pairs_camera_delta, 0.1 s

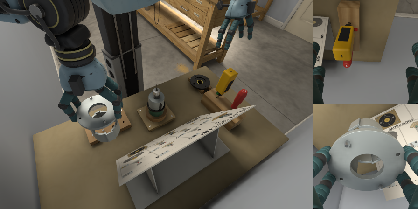R -144 13 377, -1 71 71, 100 -6 8, 83, tips 19 -47 131, 19 52 132, -19 50 132, -19 -49 132. L 294 -244 591, 15 78 61, 83 -43 35, 112, tips 19 66 131, 19 -66 131, -19 -66 131, -19 66 131. Base. Camera 1442, 2 -60 -80

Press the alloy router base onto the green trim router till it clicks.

R: position x=+46 y=-48 z=+20 rotation rx=+0.3 ry=+1.7 rz=+1.2 grip=-15 thumb thumb_x=-1 thumb_y=+34 thumb_z=-5 index index_x=+0 index_y=-55 index_z=-11 middle middle_x=+0 middle_y=-54 middle_z=-12 ring ring_x=+0 ring_y=+51 ring_z=-11 | L: position x=+0 y=+0 z=+0 rotation rx=-0.1 ry=+0.0 rz=+0.1 index index_x=+0 index_y=+0 index_z=+0
